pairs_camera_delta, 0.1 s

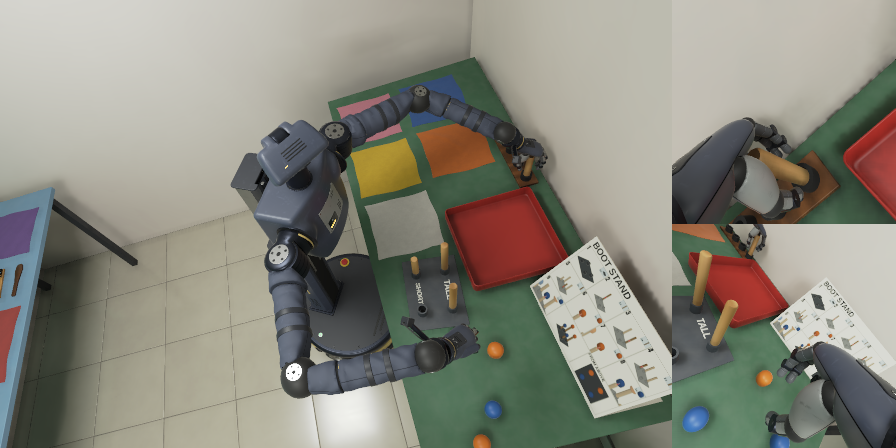R 327 326 1196, 21 50 84, 79 -59 15, 45, tips 15 17 124, 24 77 125, 6 77 125, -10 40 66, -21 39 60. L 708 -211 1627, 21 50 84, -98 15 16, 45, tips 15 -17 124, 24 -76 125, 6 -77 125, -10 -40 66, -22 -39 59. Base. Camera 1489, -21 -50 -84

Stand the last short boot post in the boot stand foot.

R: position x=+0 y=+0 z=+0 grip=-1 index index_x=+0 index_y=+0 index_z=+0 middle middle_x=+0 middle_y=+0 middle_z=+0 ring ring_x=+0 ring_y=-1 ring_z=+0 little little_x=+0 little_y=+0 little_z=-1 | L: position x=+0 y=+0 z=+0 rotation rx=+0.0 ry=+0.0 rz=+0.0 grip=-1 thumb thumb_x=+0 thumb_y=-1 thumb_z=+0 index index_x=+0 index_y=+1 index_z=+0 middle middle_x=+0 middle_y=+1 middle_z=+0 ring ring_x=+0 ring_y=+0 ring_z=+0 little little_x=+0 little_y=+0 little_z=+0 | base forward=+0 left=+0 turn_left=+0.0
